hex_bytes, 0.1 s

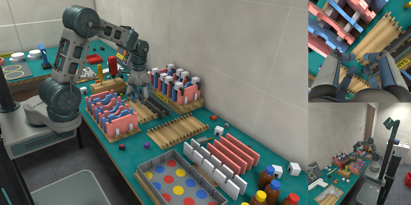R -66 580 970, 0 100 0, 86 0 51, 37, tips 0 -28 157, 28 0 157, 0 28 157, -28 0 157. Base. Camera 699, 0 53 85, 100 -1 0

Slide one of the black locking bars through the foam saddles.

851861808807800720C55800800800800800800800800800800800800800800800
